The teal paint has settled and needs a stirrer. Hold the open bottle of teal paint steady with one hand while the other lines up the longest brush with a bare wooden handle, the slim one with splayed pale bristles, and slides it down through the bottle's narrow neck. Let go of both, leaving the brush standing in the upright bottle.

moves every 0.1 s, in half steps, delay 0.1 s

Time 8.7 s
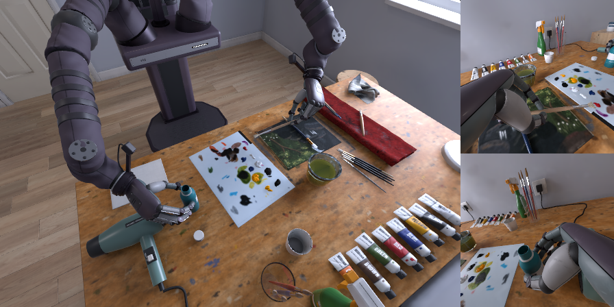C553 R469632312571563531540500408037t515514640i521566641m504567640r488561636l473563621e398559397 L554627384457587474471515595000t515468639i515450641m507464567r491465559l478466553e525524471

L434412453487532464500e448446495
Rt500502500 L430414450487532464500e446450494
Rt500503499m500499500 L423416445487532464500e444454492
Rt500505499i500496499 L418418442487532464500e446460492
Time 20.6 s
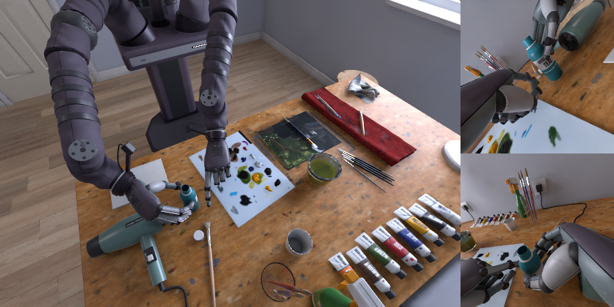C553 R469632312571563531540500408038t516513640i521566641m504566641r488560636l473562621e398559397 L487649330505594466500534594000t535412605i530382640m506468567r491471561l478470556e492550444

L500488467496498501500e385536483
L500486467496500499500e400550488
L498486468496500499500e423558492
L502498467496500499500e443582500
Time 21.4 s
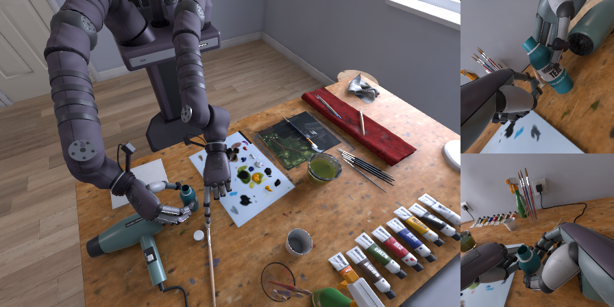C553 R469632312571563531540500408038t516513640i521566641m504566641r488560636l473562621e398558397 L487649318505593464500536593000t535412605i530382640m506468567r491471561l478470556e466569441

L501514504
L503512506
L503508506
L503504504
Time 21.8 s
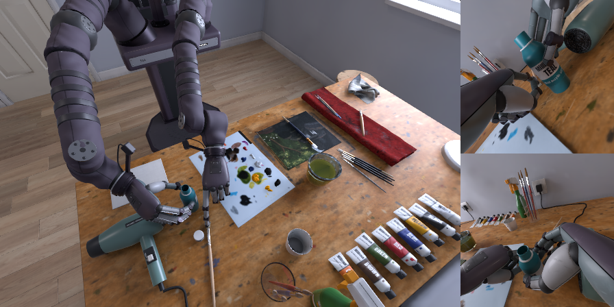C553 R469632312571563531540500408038t516513640i521566641m504566641r488560636l473562621e398558397 L486652317505593464499536593000t535412605i530382640m506468567r491471561l478470556e466574442

L501502506
L502502510
L503500514i500501500
L506500519
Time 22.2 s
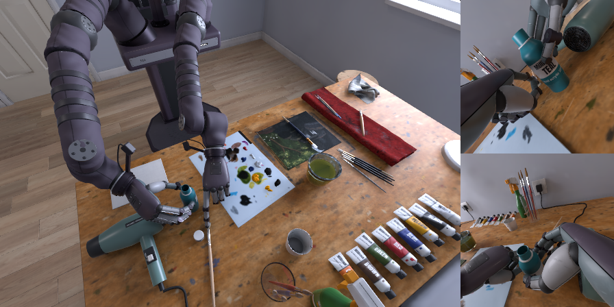C553 R469632312571563531540500408038t516513640i521566641m504566641r488560636l473562621e398559397 L486653316505593463499537593000t535412605i530381640m506468567r491471561l478470556e467576442

L502500524i499503501
L504500530
L500498533i499504501
L498498531
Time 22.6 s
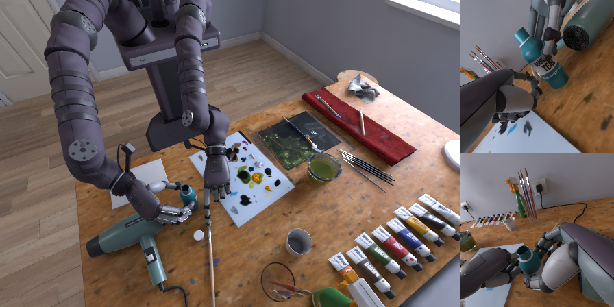C553 R469632312571563531540500408038t516513640i521566641m504566641r488560636l473562621e398559397 L487653319505593463499537593000t535412605i529380639m506468567r491471561l478470556e468569441

L495498527i500505502
hold
Li500505502
hold
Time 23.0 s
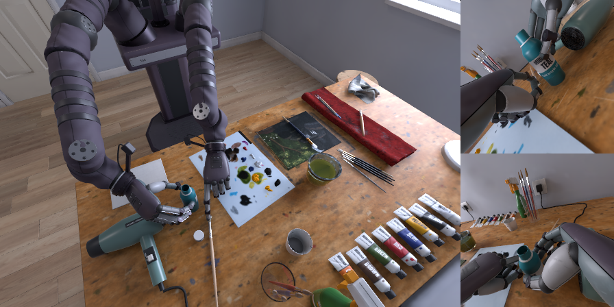C553 R469632312571563531540500408038t516513640i521566641m504566641r488560636l473562621e398559397 L486653322505593463499537593000t535412605i529381640m506468567r491471561l478470556e475561441

hold
hold
hold
Li501504502
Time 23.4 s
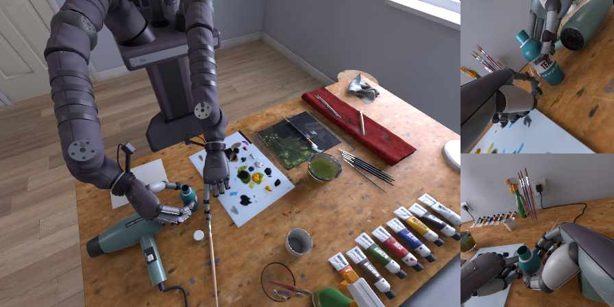C553 R469632312571563531540500408038t516513640i521566641m504566641r488560636l473562621e398559397 L486653322505593463499537593000t535412605i529382640m506468567r491471561l478470556e475560441

hold
hold
Li500504501
hold
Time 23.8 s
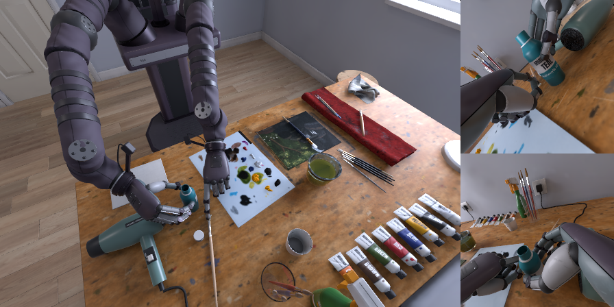C553 R469632312571563531540500408038t516513640i521566641m504566641r488560636l473562621e398559397 L486653322505593463499537593000t535412605i530383641m506468567r491471561l478470556e476560441

Le508496500
hold
hold
hold
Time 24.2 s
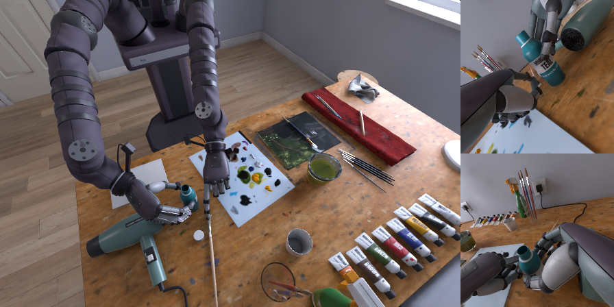C553 R469632312571563531540500408038t516513640i521566641m504566641r488560636l473562621e398559397 L486653322505593463499537593000t535412605i530383640m506468567r491471561l478470556e476560441

Li500503501
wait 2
Le492492500
L502500512e490488500
L501502518e494482501
L501502528e560476507
L500502543e527448505
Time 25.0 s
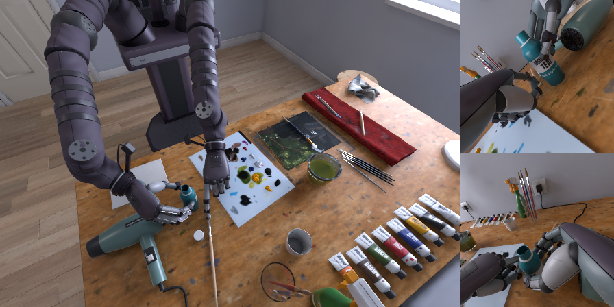C553 R469632312571563531540500408038t516513640i521566641m504566641r488560636l473562621e398559397 L486653323505593463499537593000t535412605i530382640m506468567r491471561l478470556e476560441

L499500559500498500500e538436507
L488498576498496498500e524420510
L479498585494494499500i499508503e525418512
L463496586490492502500e521428512
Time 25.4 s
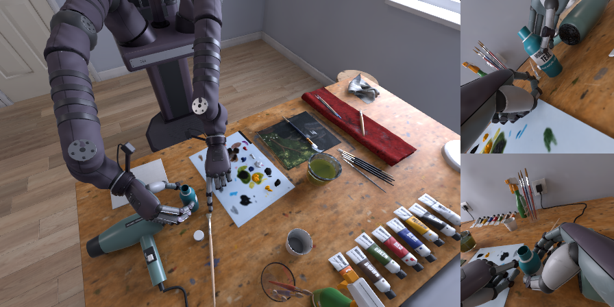C553 R469631312571563531540500408038t515513640i521566641m504566641r488560636l473562621e398559397 L488653331508594467496533594000t535412605i530380639m506468567r491471561l478470556e483552442

L448496583493492503500i499508503
L453496576498486500500
L456498571502482500500
L456498567502480500500
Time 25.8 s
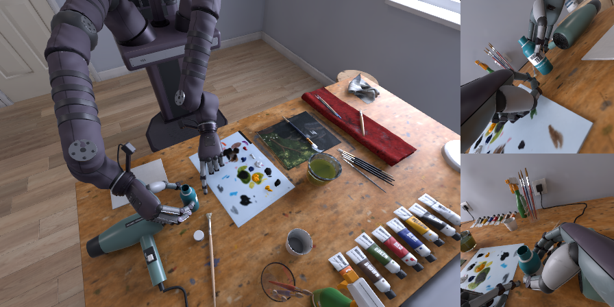C553 R469632312571563532540500408038t515513640i521566641m504566641r488560636l473562621e398559397 L480653343508593463491537592000t535412605i529386641m506468567r491471561l478470556e486541444

L455498563502480500500i500501500
L449500563502480500500
L446500559502478500500i500499500
L444500557500478500500
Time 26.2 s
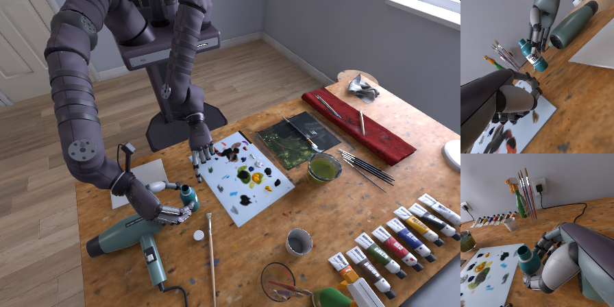C553 R469632312571563531540500408038t515513640i521566641m504566641r488560636l473562621e398559397 L473653354512593465480537591000t535412605i529385641m506468567r491471561l478470556e480536445

L441498554500478500500
L439498552500480500500i501500500
L438498550502480498500
L438498548502480500500i500499499
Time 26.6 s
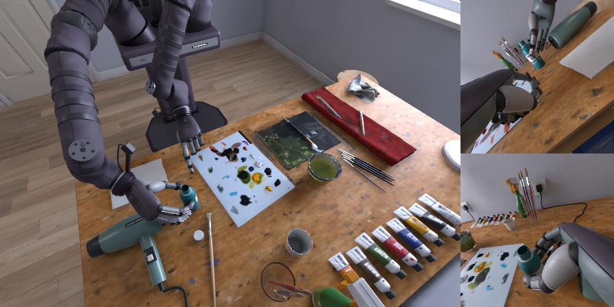C553 R469632312571563531540500408038t515513640i521566641m504566641r488560636l473562621e398559397 L463653363517593467469537587000t535412605i530384641m506468567r491471561l478470556e472534445

L435498547502482500500
L435498545500482500500
L433500545500484500500i500499500
L433498545500486500500
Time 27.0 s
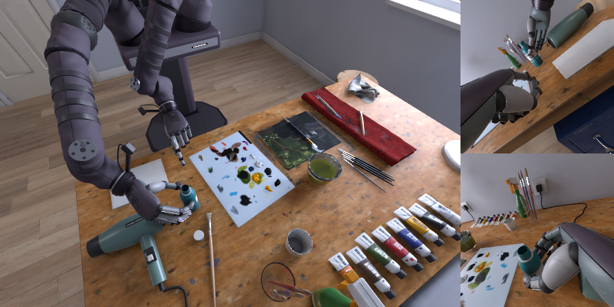C553 R469632312571563531540500408038t515513640i521566641m504566641r488560636l473562621e398559397 L453653370520593469460537584000t535412605i530383640m506468567r491471561l478470556e465533445

L435498545500488500500
L435498545500490500500
L437500544502490500500
L443498541502492500500
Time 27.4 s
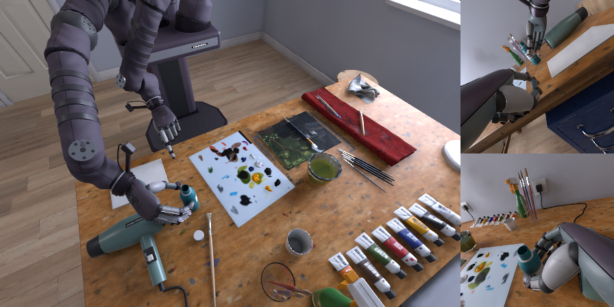C553 R469632312571563531540500408038t515513640i521566641m504566641r488560636l473562621e398559397 L442653377522593470454537581000t535412605i530382640m506468567r491471561l478470556e457534446

L450498536500494500500e474508503
L464498527e482508501
L477498519500498500500
L488492510
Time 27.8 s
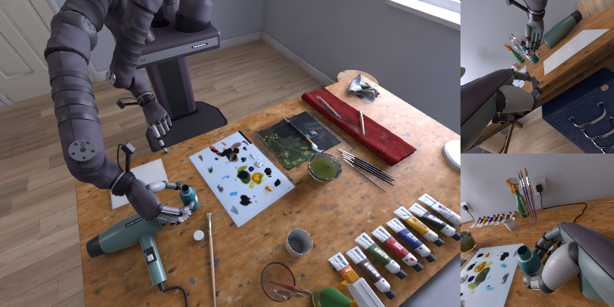C553 R469632312571563531540500408038t515513640i521566641m504566641r488560636l473562621e398559397 L434653383523593471451537579000t535412605i530382640m506468567r491471561l478470556e452535446

L495482505
L498466502
L500454502
L501450504
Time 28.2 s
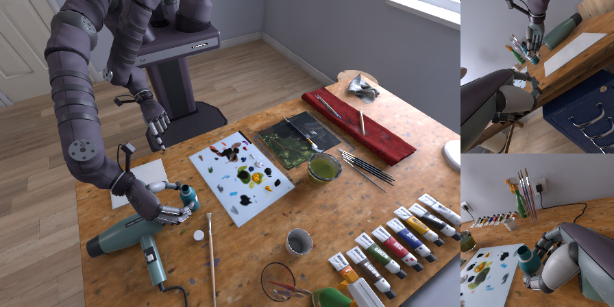C553 R469632312571563531540500408038t515513640i521566641m504566641r488560636l473562621e398559397 L433650383524593472451537579000t535412605i530382640m506468567r491471561l478470556e452534447

L500454502
L500468502
hold
L502494502
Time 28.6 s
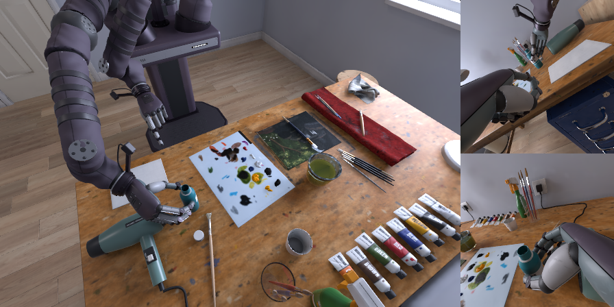C553 R469632312571563531540500408038t515513640i521566641m504566641r488560636l473562621e398559397 L433643383523593472451536579000t535412605i530382640m506468567r491471561l478470556e453528448

hold
hold
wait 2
L513496495500502500500
L532494486500506500500
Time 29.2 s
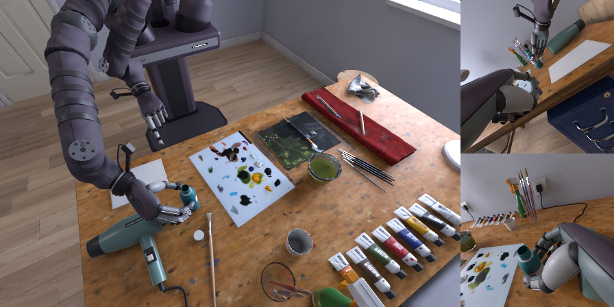C553 R469632312571563531540500408038t515513640i521566641m504566641r488560636l473562621e398559397 L433643383524593472451536579000t535412605i530382640m506468567r491471561l478470556e453528449

L567490467500512500500
L596490449500518500500
L616490434500522500500
L620492425500524502500
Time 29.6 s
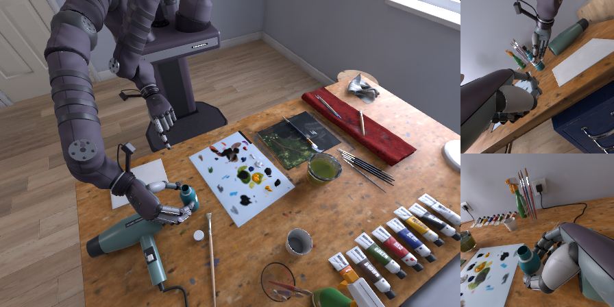C553 R469632312571563531540500408038t515513640i521566641m504566641r488560636l473562621e398559397 L444642377522593470457536583000t535412605i530382640m506468567r491471561l478470556e459526449

L619494419502526502500
L614496414502526502500
L611498406500526500500
L606502403500526500500e570534493
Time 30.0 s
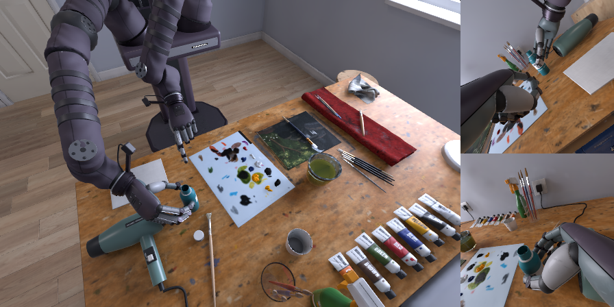C553 R469632312571563531540500408038t515513640i521566641m504566641r488560636l473562621e398559397 L463641363517594469469535589000t535412605i530382640m506468567r491471561l478470556e473524449

L599504396500528500500
L593506391500530502500
L584510385500536502500
L574516382500538502500
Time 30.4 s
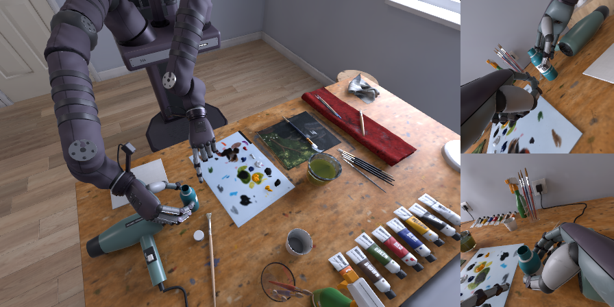C553 R469632312571563531540500408038t515513640i521566641m504566641r488560636l473562621e398559397 L479643345512594468484534593000t535412605i530382640m506468567r491471561l478470556e483530447

L553520394500530500500
L532522413500518500500
L506518436498510500500
L492514457
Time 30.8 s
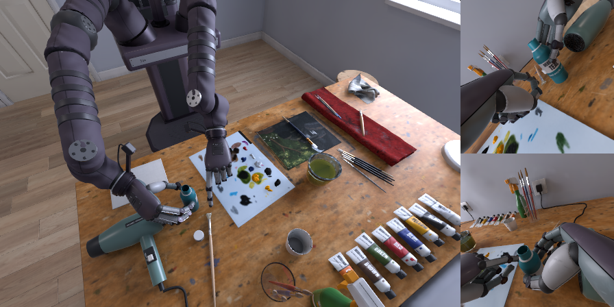C553 R469632312571563531540500408038t515513640i521566641m504566641r488560636l473562621e398558397 L489647329506595468498532595000t535412605i530382640m506468567r491471561l478470556e479545443

L490508478
hold
hold
L498498502
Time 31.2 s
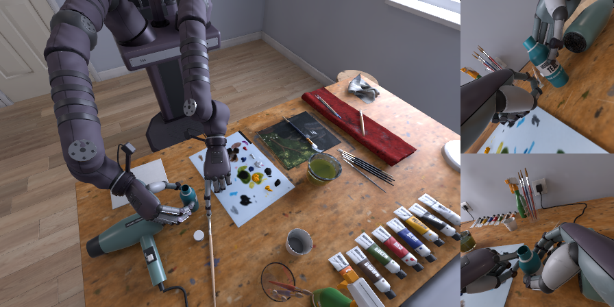C553 R469632312571563531540500408038t515513640i521566641m504566641r488560636l473562621e398558397 L487649324506594467500533594000t535412605i530382640m506468567r491471561l478470556e471555441

hold
hold
L501504504
L501512504
L501518504
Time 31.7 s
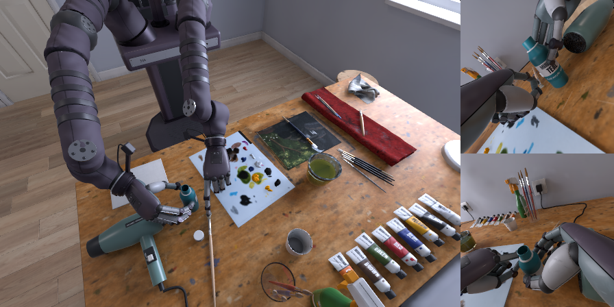C553 R469632312571563531540500408038t515513640i521566641m504566641r488560636l473562621e398559397 L487649324506594467499533594000t535412605i530382640m506468567r491471561l478470556e471556441

L501516504
L501514504
L501510506
L501508506
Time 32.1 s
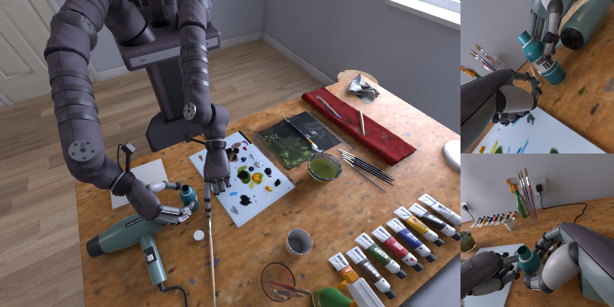C553 R469632312571563531540500408038t515513640i521566641m504566641r488560636l473562621e398559397 L487652324506594467499533594000t535412605i530382640m506468567r491471561l478470556e471558441

L502508510
L501508514
L501506518i500503501
L500506524502498500500
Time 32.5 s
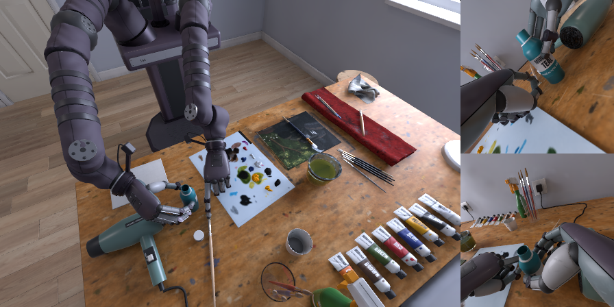C553 R469632312571563531540500408038t515513640i521566641m504566641r488560636l473562621e398559397 L487653324506594466499534594000t535412605i530379639m506468567r491471561l478470556e473559441

L499504529i500506502
L498504533
L496504535i499507503
L495504538502498502500i499508503
